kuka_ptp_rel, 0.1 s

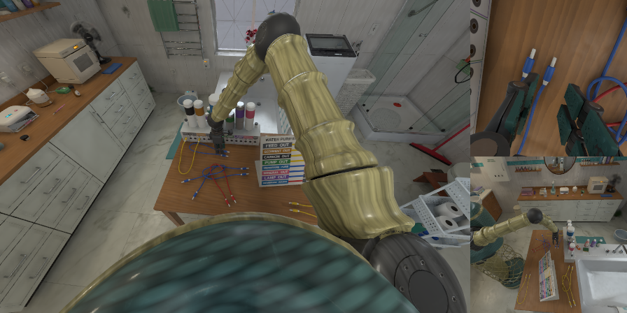R joints 110 8 20 88 -47 -33 156, 789 -141 880, -1 -4 -100, -91 41 -1, 37. Torso joints 820. Base. Head -18 52. Camera 122 -23 1661, 59 -19 -79, -31 -95 0

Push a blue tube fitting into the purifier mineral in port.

PTP_REL {A1 -0.42, A2 -0.87, A3 -1.10, A4 -0.31, A5 1.98, A6 1.10, A7 -0.25}
